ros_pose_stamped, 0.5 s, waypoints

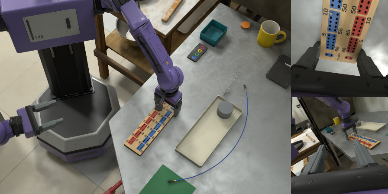R 506 -36 196, -20 98 -7, 97 19 -15, 61. L 474 377 13, 0 0 -100, -77 -63 0, 79. Camera 1282 78 1485, -51 13 -85, 24 97 1
right_pose: {position: {x: 0.5057, y: -0.0363, z: 0.1957}, orientation: {x: -0.504, y: -0.530, z: -0.390, w: 0.559}}
right_gripper: {position: 0.0612}
left_pose: {position: {x: 0.4739, y: 0.3765, z: 0.0132}, orientation: {x: 0.904, y: -0.429, z: 0.001, w: 0.000}}
left_gripper: {position: 0.0795}

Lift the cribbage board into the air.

right_pose: {position: {x: 0.5056, y: -0.0362, z: 0.1958}, orientation: {x: -0.504, y: -0.530, z: -0.390, w: 0.559}}
right_gripper: {position: 0.0131}
left_pose: {position: {x: 0.4742, y: 0.3765, z: 0.0131}, orientation: {x: 0.904, y: -0.429, z: 0.001, w: 0.000}}
left_gripper: {position: 0.0695}
